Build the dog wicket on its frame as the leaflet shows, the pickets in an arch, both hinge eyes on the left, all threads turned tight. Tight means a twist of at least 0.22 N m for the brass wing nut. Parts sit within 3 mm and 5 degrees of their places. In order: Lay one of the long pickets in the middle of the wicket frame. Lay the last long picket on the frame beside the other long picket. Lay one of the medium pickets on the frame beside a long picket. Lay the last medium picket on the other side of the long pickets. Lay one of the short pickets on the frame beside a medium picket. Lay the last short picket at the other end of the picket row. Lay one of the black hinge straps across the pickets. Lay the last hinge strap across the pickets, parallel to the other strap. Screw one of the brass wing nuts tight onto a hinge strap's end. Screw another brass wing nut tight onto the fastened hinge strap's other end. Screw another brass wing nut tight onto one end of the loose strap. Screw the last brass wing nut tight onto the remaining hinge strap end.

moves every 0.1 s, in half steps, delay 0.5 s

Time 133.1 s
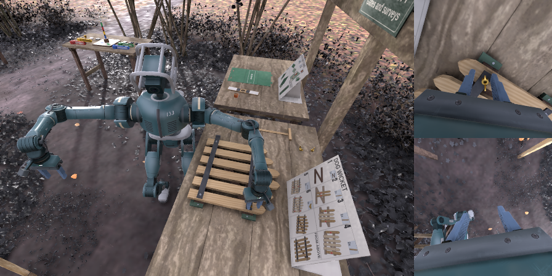C543 R329699391500600500400500500064e310658461 L559717367502600498401501488036e559663443

L504500508502494501500
L512502527503482503500
L523504537503472503500
L533502522503468503500
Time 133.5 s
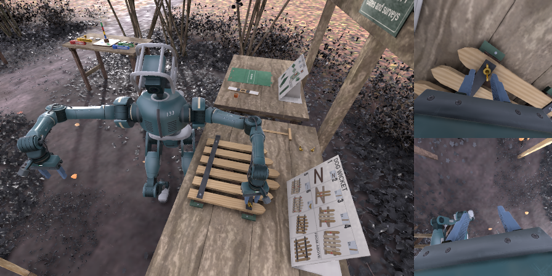C543 R329699391500600500400500500064e310658461 L558717373501600498401501488036e563663449

L537502496502466501500
L533500471500466500500
L521500458500468500500
L502500456500468500500
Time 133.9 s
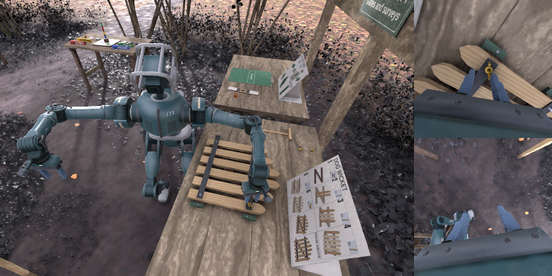C543 R329699391500600500400500500064e310658461 L559717375501600499402500482036e564663451

L483500464500466500500
L466500482498466499500
L453500501498468499500
L449500521500468500500
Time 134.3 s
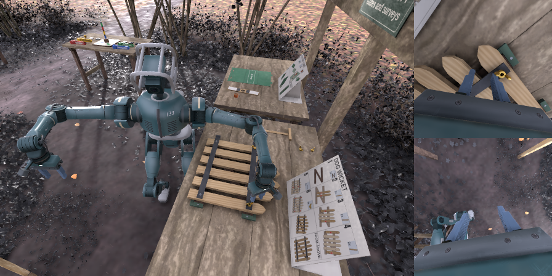C543 R329699391500600500400500500064e310658461 L566717376499600500409499459036e564664450

L454500537499468502500
L469502548499468502500
L490502547500466500500
L512502540502466501500
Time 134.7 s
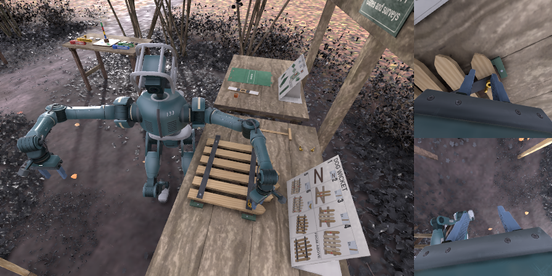C543 R329699391500600500400500500064e310658461 L564717369499600500422500438035e560663444

L530500525501468503500
L542500506501468503500
L544500488500466500500
L535500472500466500500
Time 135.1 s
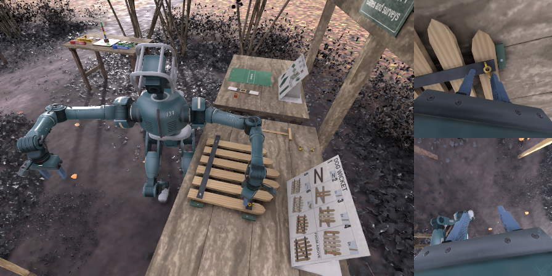C543 R329699391500600500400500500064e310658461 L555718375499600499439499421036e564663450

L517500463500468500500e481486468
L492500461500468500500e479488463
L471500467500466500500
L450500479500466500500
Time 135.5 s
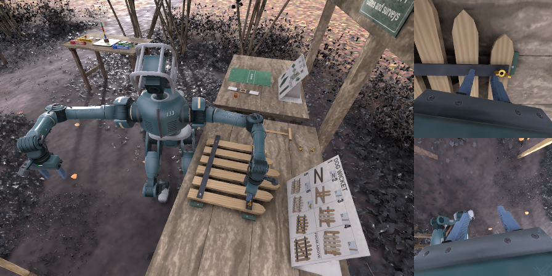C543 R329699391500600500400500500064e310658461 L559718381498600499460498408036e567665456

L439500492498468499500
L440500509497468501500
L454500524499468502500
L478500535499468502500
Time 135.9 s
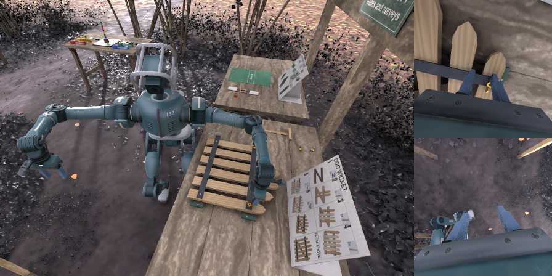C543 R329699391500600500400500500064e310658461 L563718374499600499484499401035e563663450

L500502538500468500500
L524502534502466501500
L538500524501466503500
L546500507499468502500
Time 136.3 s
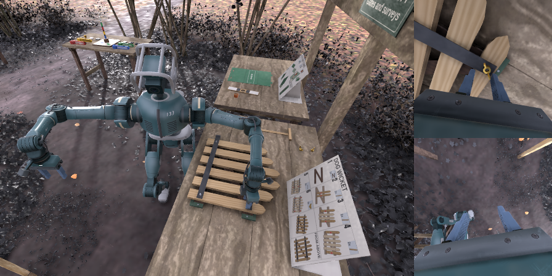C543 R329699391500600500400500500064e310658461 L552718372499600498509498400036e562662448

L542500489500468500500
L523500470500466500500
L504500457500466500500
L483500450500468500500
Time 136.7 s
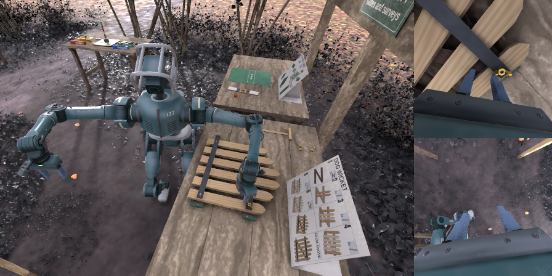C543 R329699391500600500400500500064e310658461 L551718379500600497533498406036e566663454

L465500454500468500500e471486454
L450500466500468500500
L456500479498472499500
L488502492
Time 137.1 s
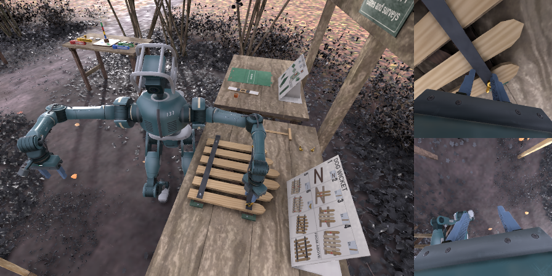C543 R329699391500600500400500500064e310658461 L559718378499600497555498417035e566664454

L516502501500496500500
L531508508
L530512512
L521510512
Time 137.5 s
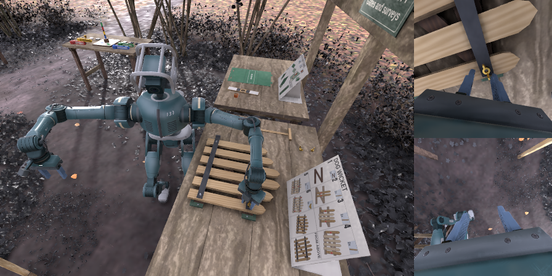C543 R329699391500600500400500500064e310658461 L553718369500600497574498433036e560661445

L510506508
L505504504
L502502501
hold
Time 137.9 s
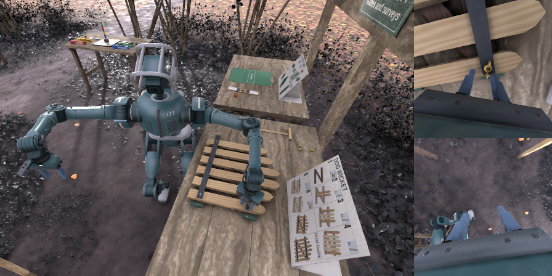C543 R329699391500600500400500500064e310658461 L554719368500600497579498438036e560662445

hold
L499500502504490501500
L499500502506480500464
L497502501506484500500
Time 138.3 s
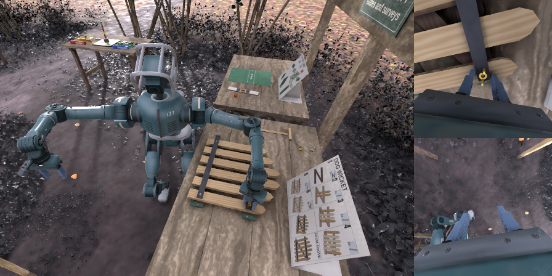C543 R329699391500600500400500500064e310658461 L557721370500600497579498438036e561663446

hold
L500500500
hold
hold
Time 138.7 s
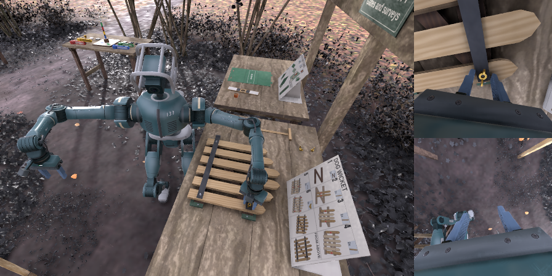C543 R329699391500600500400500500064e310658461 L557721370500600499582499442036e561663446

hold
hold
L499500502500538500500
L499500502500574500500
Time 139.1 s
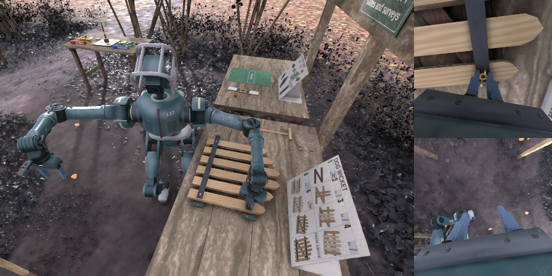C543 R329699391500600500400500500064e310658461 L557721370500600501584500446016e560663445

L499500502499588502500
L499500502499590502500
L500498500500590500500
L500498500500588500500e499496502
L500498500498588499500
L500498500498588499500
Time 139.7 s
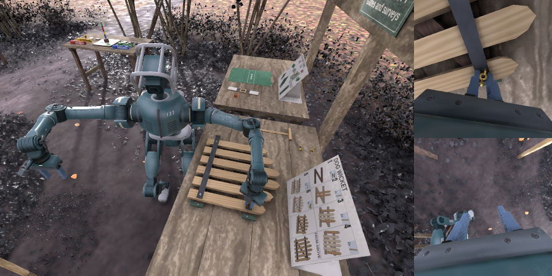C543 R329699391500600500400500500064e310658461 L557721370500600501567500426016e560663445

L500498500500590500500
L500498500500590500500
L500498500500588500500
L501498498499588502500
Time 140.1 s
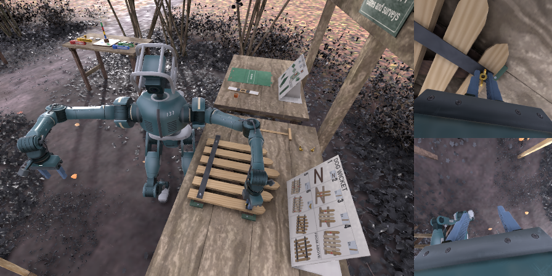C543 R329699391500600500400500500064e310658461 L557721371500600501507501400016e560663445

L501498498497590501500
L501498498498590499500e500496500
L499498497498588499500
L499498497498588499500
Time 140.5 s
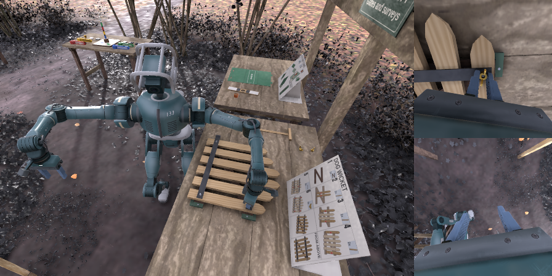C543 R329699391500600500400500500064e310658461 L557721371500600501444501417016e561664445

L499498497497590501500
L499498497499590502500
L499498497499588502500
L499498497497588501500
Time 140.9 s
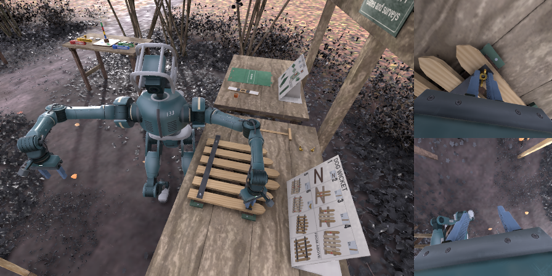C543 R329699391500600500400500500064e310658461 L557721371500600501405500469016e561664445

L498498499497590501500e501496498
L496498499500590500500
L496498499500588500500
L496498499499588502500
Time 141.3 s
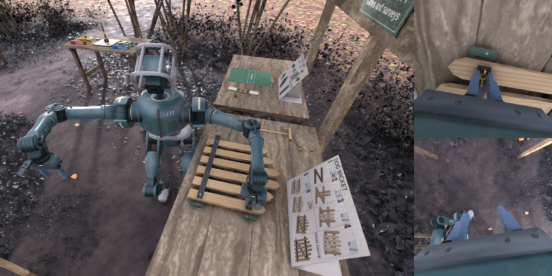C543 R329699391500600500400500500064e310658461 L557721371500600501406500534016e561665445

L496498499499590502500
L496498499499590502500
L496498499499590502500
L496498501499590502500
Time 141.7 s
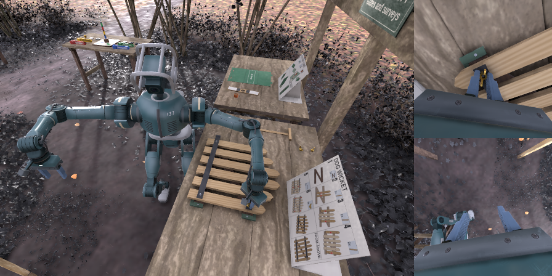C543 R329699391500600500400500500064e310658461 L557721371500600501446499584016e561665445

L496498501499588502500e500496500
L496498501499588502500
L497498501499590502500
L497498501499590502500
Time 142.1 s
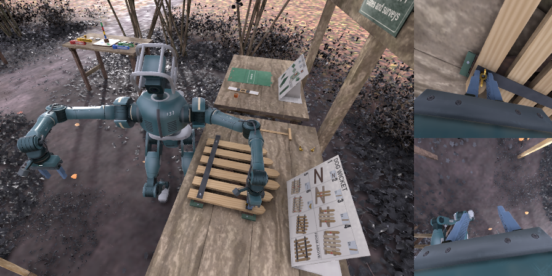C543 R329699391500600500400500500064e310658461 L557721371500600501509499600016e561666445

L497498501500590500500
L498498499500584500500
L498498499500552500500
hold
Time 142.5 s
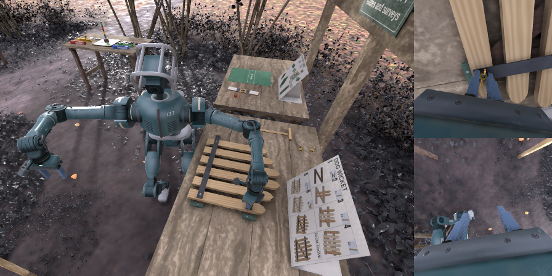C543 R329699391500600500400500500064e310658461 L557721370500600501568499573016e561666445

hold
L498498499499502502500
hold
hold
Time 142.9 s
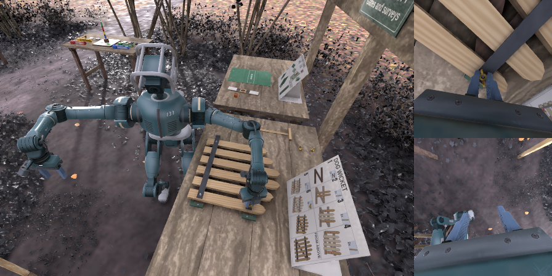C543 R329699391500600500400500500064e310658461 L557721371500600501599500517015e561666445

L498498499498502499521
hold
L500498500500500500500
hold
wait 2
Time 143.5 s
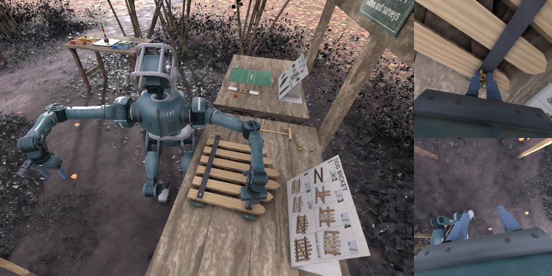C543 R329699391500600500400500500064e310658461 L557721371500600501600500509015e561666445

hold
hold
L500476500500498500500
L500456500500492500500
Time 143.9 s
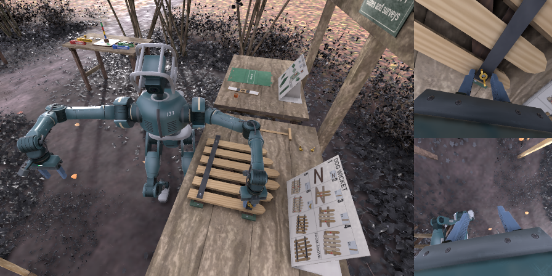C543 R329699391500600500400500500064e310658461 L557721370500600500600500509036e561666445

L499464502500462500500e498482499
L500488500500430500500e498486499
L500500500501410503500
L500500500501402503500
L500500500500400500500
L500500500500398500500
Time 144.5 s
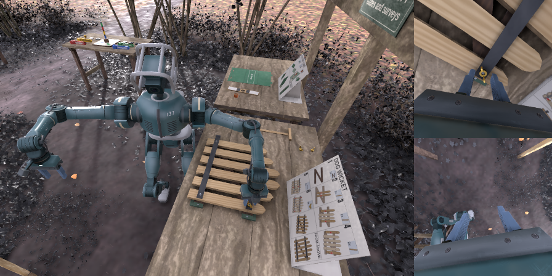C543 R329699391500600500400500500064e310658461 L557716371500600500599500511036e561665445

L500500500499398502500
L500500500499398502500
L500500500500398500500
L500500500500396500500e501494503
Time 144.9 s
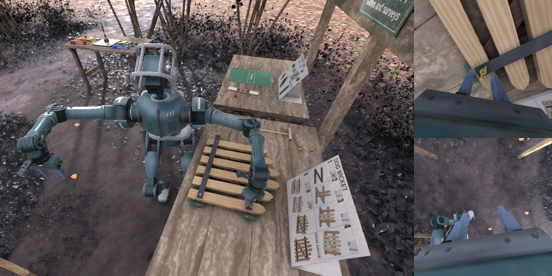C543 R329699391500600500400500500064e310658461 L557714371499600500575500566036e560663445

L500500500499396502500
L502500501499398502500
L502502501502398501500
L500500500502398501500
